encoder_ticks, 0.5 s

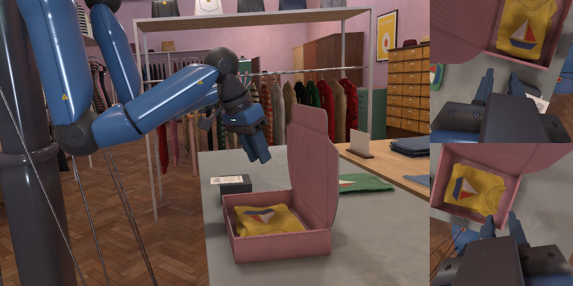R joints -4 -3 121 5 -97 -23, 472 -164 250, 35 12 -93, 48 -87 7, 27. L joints 1 5 103 22 -92 -85, 518 143 208, 26 -37 -89, -97 -9 -24, 30. Torso joints 843. Base. Camera 325 -892 430, 6 98 -19, 99 -8 -7
1997,2013,3422,2108,947,1782,27,2064,2101,3216,2297,1005,1078,30,843,0,0,2048

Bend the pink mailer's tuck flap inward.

2060,2090,3386,2150,888,1594,27,2064,2101,3216,2297,1005,1078,30,843,0,0,2048
